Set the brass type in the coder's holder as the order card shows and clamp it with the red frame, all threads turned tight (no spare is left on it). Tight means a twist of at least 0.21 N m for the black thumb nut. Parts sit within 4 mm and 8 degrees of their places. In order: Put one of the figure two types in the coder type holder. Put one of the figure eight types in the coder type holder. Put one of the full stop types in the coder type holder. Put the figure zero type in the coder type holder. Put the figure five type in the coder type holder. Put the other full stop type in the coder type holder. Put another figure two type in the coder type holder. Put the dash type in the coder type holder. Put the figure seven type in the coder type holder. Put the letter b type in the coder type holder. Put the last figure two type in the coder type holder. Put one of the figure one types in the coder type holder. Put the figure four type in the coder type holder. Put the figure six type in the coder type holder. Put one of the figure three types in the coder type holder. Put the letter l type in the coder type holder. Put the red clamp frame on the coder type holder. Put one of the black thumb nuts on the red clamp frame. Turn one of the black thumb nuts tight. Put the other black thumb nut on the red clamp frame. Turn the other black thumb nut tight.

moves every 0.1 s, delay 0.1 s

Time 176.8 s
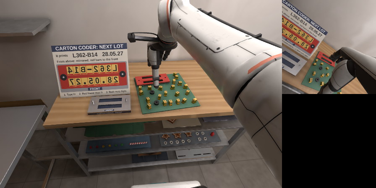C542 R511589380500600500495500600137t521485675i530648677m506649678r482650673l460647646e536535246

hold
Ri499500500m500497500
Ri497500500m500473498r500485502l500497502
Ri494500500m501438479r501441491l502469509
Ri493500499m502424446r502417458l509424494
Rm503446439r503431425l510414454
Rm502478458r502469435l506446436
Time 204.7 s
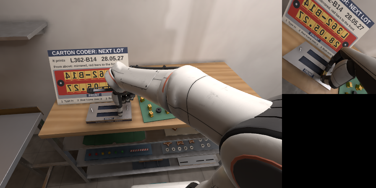C542 R472637369502599488489512599010t530535678i529571675m509562605r486557594l469556587e532534264

Rt504482498
Rt500496499i500505501
Rt497507500i501501500
Rt496512500i501499500
Rt497509500
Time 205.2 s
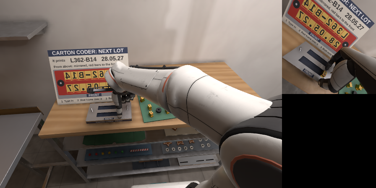C542 R472637369502599488489512599027t532524677i529582678m509562605r486557594l469556587e532534264

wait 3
Rt500501500
hold
R501498499
R501489499
R503480501500499500500
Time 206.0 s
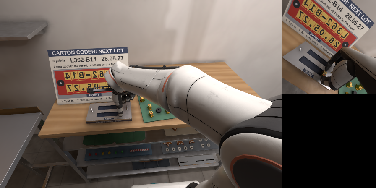C542 R472637369502599488489512599017t529533677i530580678m509562605r486557594l469556587e532534264

R512476508500494500500
R522477515501489500500
R530484519501485501500
R533492520501483501500
R532496521501483501500
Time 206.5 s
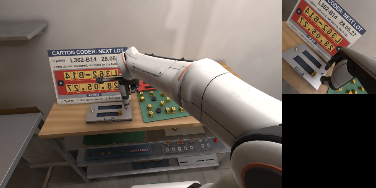C542 R480626375503599489474511596017t529533677i530580678m509562605r486557594l469556587e534534261

R532497521502482501500
R531498520502482501500
R529499518501483500500
R528499517501482500500
R528500518501482501500
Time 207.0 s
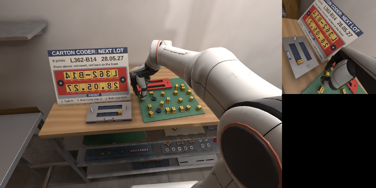C542 R497625386505600493444509582017t529533677i530580678m509562605r486557594l469556587e532534267

R528502518501482501500
R529503519501482501500
R531504519501483501500
R532505520501483501500
R532507520501483501500
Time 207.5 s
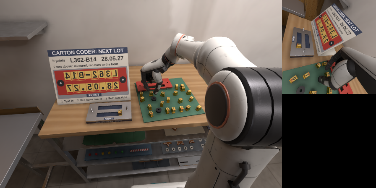C543 R513626397505600497419506558017t529533677i530580678m509562605r486557594l469556587e534536284

R532508520500483501500
R526507516500487501500
R519505512500491501500
R509502505500495500500
hold
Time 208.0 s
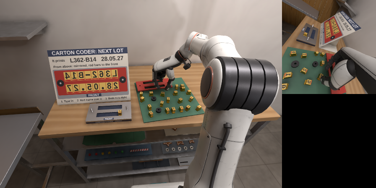C543 R527629406502600499406503534017t529533677i530580678m509562605r486557594l469556587e540543302

R500499499
hold
R500500499
R500504497
R500508495500500499500
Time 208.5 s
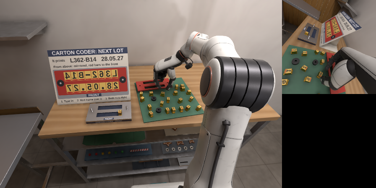C543 R528630407503600499406503533017t529533677i530580678m509562605r486557594l469556587e540544302

R500512495
R499514498
R499515499
R499512499
R499505499
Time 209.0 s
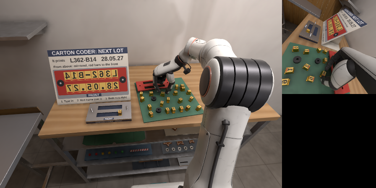C543 R528637406504600498406504533017t529533677i530580678m509562605r486557594l469556587e540544303

hold
hold
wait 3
R500500499
hold
hold
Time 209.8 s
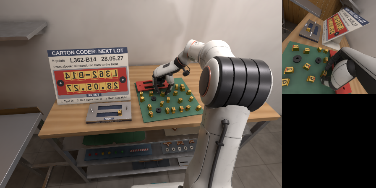C543 R527639406504600499406504533017t529533677i530580678m509562605r486557594l469556587e540544303

hold
Rt499506500i499490497
hold
hold
R500499499t500506500i500494498
Rt501508499i500492496
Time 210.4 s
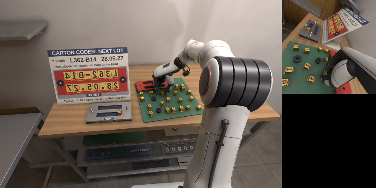C543 R527639406504600499406504533011t528536677i529574676m509562605r486557594l469556587e540544303

Rt501511499i500491496
Rt501512497i499490495
Ri498488494
Rt503512497i498487493
hold
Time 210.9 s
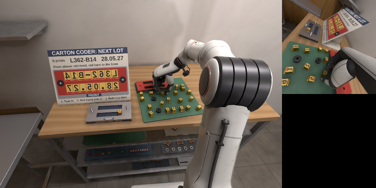C543 R527639406504600499406504533010t529537677i529572675m509562605r486557594l469556587e540544303

hold
hold
R500489499
R499478498500501500500
R496466496500503500500
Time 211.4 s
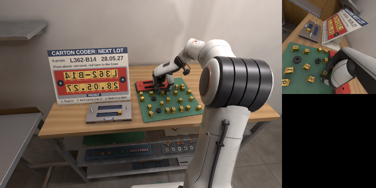C543 R527634405504600499406504534010t530536677i529572674m509562605r486557594l469556587e540543302

R490459493500505499500
R479464487499509498500
R469474481499514498500
R467484479499517498500
R468489480499518498500
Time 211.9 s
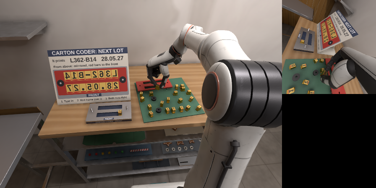C543 R517619399506600497414507550010t531536677i529572674m509562605r486557594l469556587e536538290

R470493481499517498500
R470495481499517499500
R472496482499517499500
R473498483499517499500
R474499483499517499500
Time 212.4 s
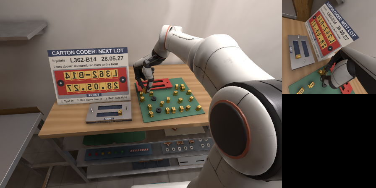C542 R499617388507599491438512577010t531536677i529572674m509562605r486557594l469556587e532534271

R473501483499517499500
R472503482499517499500
R471506482498517500500
R471508481498517500500
R470511481498517499500
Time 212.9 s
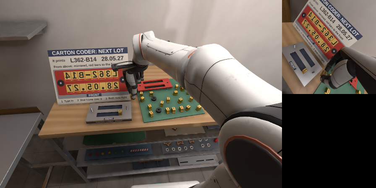C542 R484619380505599486463515592010t531536677i529572674m509562605r486557594l469556587e532534265

R469514480498517500500
R469515481498516500500
R476514484498512500500
R483511489498508500500
R491506494499505501500
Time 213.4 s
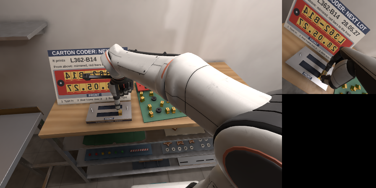C542 R469627370502598482490518598010t531536677i529572674m509562605r486557594l469556587e531534265

hold
hold
hold
hold
hold
R500503501495496500500
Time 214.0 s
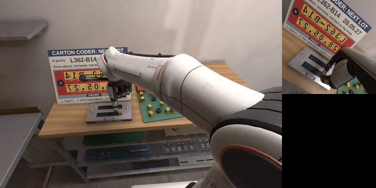C542 R467628369501598481493519598010t531536677i529572674m509562605r486557594l469556587e530534266

R499509501492493499500
R500514501494495499500
R501515500
R501512499500500501500
R501509499
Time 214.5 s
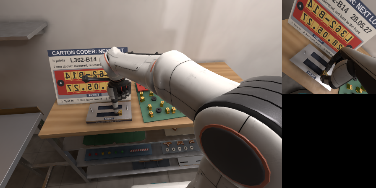C542 R467634369504596473486527595010t531536677i529572674m509562605r486557594l469556587e527534272

R501505500
R501502501
R501500501
R501499501
R501500500502500500500
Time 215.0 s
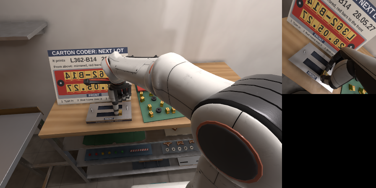C542 R467636370503596474486526595010t531536677i529571674m509562605r486557594l469556587e526534272

R501500498504500500500
R501500497506500501500
R502500496507500501500
R503499496507500501500
R502498496506500500500
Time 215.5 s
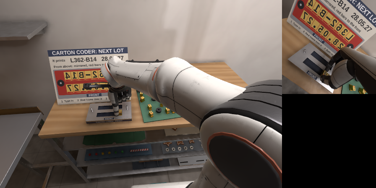C542 R467637369502598483486517597010t531536677i529571674m509562605r486557594l469556587e530534267

R501498497503500500500
R501499499
hold
hold
Rt501495500i500509502
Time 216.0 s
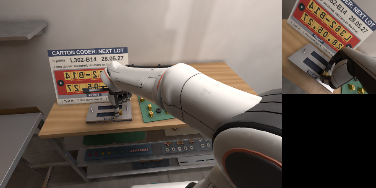C542 R467637369502599487486513598010t531536677i529571674m509562605r486557594l469556587e531534265

Rt502492500
Rt503489500i500510503
Rt500496500i500506502
Rt498503500i501501502
Rt497506500
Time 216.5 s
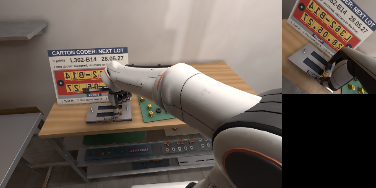C542 R467637369502599487486513598025t533526677i529582677m509562605r486557594l469556587e531534266

Ri500498500
Rt498502500
Ri500499500
hold
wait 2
R501489499
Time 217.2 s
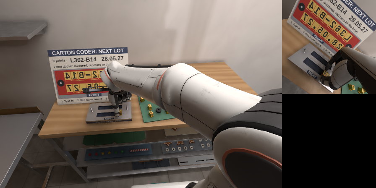C542 R467637369502599487486513598018t529532677i530580678m509562605r486557594l469556587e531534266

R502478500500501500500
R510474505501507500500
R518478511502513500500
R523484513502516500500
R524491514502518500500
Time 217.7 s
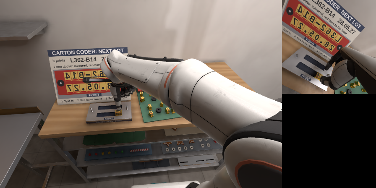C542 R474626373499599489502511599018t529532677i530580678m509562605r486557594l469556587e533534263

R523497514501519499500
R522499513501519499500
R521499512502519499500
R521499511502518498500
R520501511501518498500
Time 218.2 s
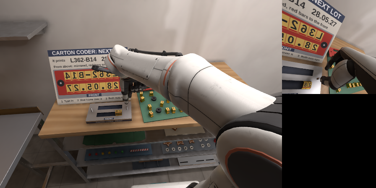C542 R484624379496600492534509594018t529532677i530580678m509562605r486557594l469556587e531534265

R520503512501519498500
R521504512502519498500
R522505513502519498500
R523507514501519498500
R523509513501517498500
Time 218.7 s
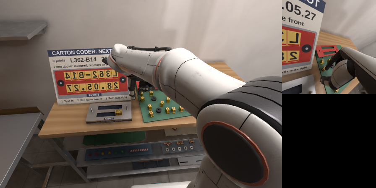C542 R495626386496600496565506575018t529532677i530580678m509562605r486557594l469556587e528534271

R519508511501514498500
R514506508501510498500
R508503504501505499500
hold
hold
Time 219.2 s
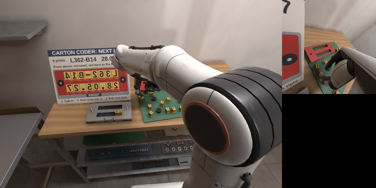C542 R503630391497600498579504561018t529532677i530580678m509562605r486557594l469556587e525535278

hold
R499504501
R499509503
R499514502
R500515501
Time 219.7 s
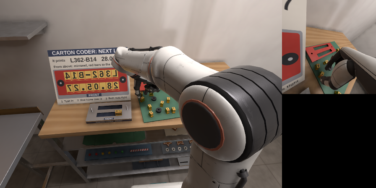C542 R502634392497600498579504562018t529532677i530580678m509562605r486557594l469556587e524536280

R501514500
R502511500
R502506500
hold
R501499499
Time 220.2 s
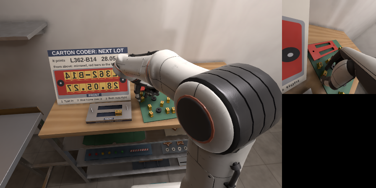C542 R503639392497600498579504562018t529532677i530580678m509562605r486557594l469556587e523536282

hold
Rt500506499i500490496
hold
Rt500505500
Rt500505500i499494498
Rt499508500i498492497
